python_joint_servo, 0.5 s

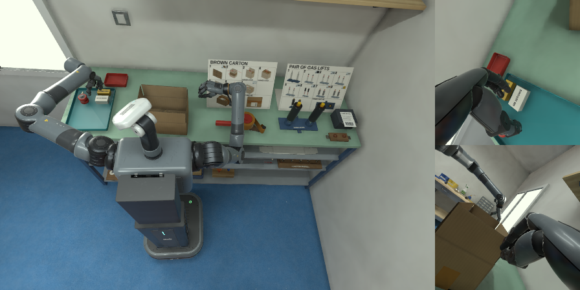R joints 18 30 17 109 104 -90 -47, 523 -194 1027, 13 63 -76, 14 75 65, 0, tips 17 41 123, 24 52 124, 6 50 124, -13 51 121. L joints 78 89 -83 98 92 -58 -1, 599 416 973, -19 26 -95, -88 39 28, 60, tips 17 -9 124, 27 -85 125, 6 -85 125, -16 -85 121. Torso joints 622. Base. Camera -379 -156 2044, 49 -10 -86, -5 -100 8
right.servo_j([0.319, 0.518, 0.293, 1.905, 1.811, -1.577, -0.821])
right.gripper.move(0.000)
right.move_thumb(0.017, 0.041, 0.123)
right.move_index(0.024, 0.052, 0.124)
right.move_middle(0.006, 0.050, 0.124)
right.move_ring(-0.013, 0.051, 0.121)
left.servo_j([1.360, 1.552, -1.444, 1.713, 1.613, -1.020, -0.013])
left.gripper.move(0.060)
left.move_thumb(0.017, -0.009, 0.124)
left.move_index(0.027, -0.085, 0.125)
left.move_middle(0.006, -0.085, 0.125)
left.move_ring(-0.016, -0.085, 0.121)
torso.move(0.622)
base.move(0.000, 0.000, 0.000)

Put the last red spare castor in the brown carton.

right.servo_j([0.318, 0.517, 0.294, 1.904, 1.812, -1.578, -0.823])
right.move_thumb(0.017, 0.043, 0.123)
right.move_index(0.024, 0.049, 0.124)
right.move_middle(0.006, 0.049, 0.124)
left.servo_j([1.243, 1.400, -1.393, 1.222, 1.892, -0.952, -0.675])
left.move_thumb(0.017, -0.008, 0.124)
